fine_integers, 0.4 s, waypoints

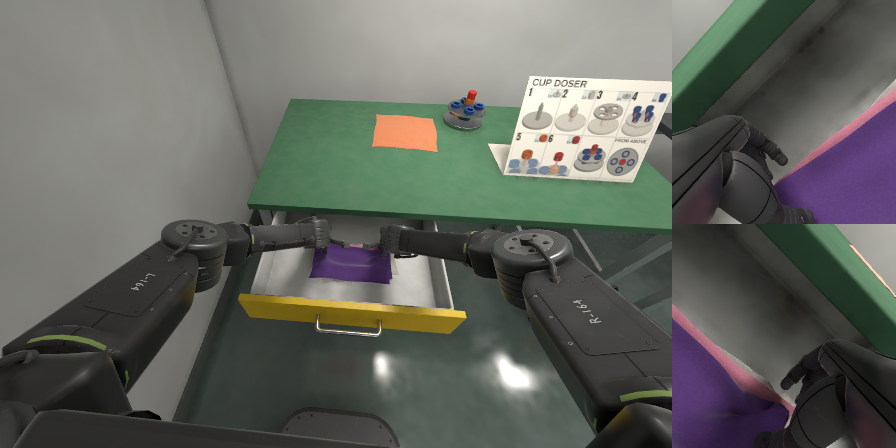R 621 -102 746, 0 0 -100, 100 1 0, 30, tips 13 10 105, 13 68 105, 6 36 63, -8 34 55, -18 33 50. L 620 81 747, 0 0 -100, -100 -1 0, 30, tips 12 -10 105, 13 -69 106, 5 -36 62, -8 -34 56, -18 -33 50. Base. Head 5 50. Camera 132 7 1440, 64 6 -77, 9 -100 0
62089,-10181,74612,22076,22322,-20,2959,1271,1006,10456,1266,6834,10534,561,3615,6258,-813,3432,5503,-1771,3277,5020,61954,8105,74715,-22296,22125,2,3001,1223,-992,10459,1271,-6866,10587,536,-3640,6237,-804,-3397,5598,-1771,-3280,5038,0,0,0,877,8731

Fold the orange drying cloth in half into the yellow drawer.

60978,-9327,87456,22072,22334,-16,2954,1307,969,10419,1270,6842,10533,563,3619,6183,-815,3432,5452,-1752,3277,5036,61159,9159,87944,-22294,22130,2,2992,1232,-1001,10461,1274,-6885,10588,537,-3649,6159,-805,-3399,5599,-1727,-3274,5011,5,2,1,882,8731
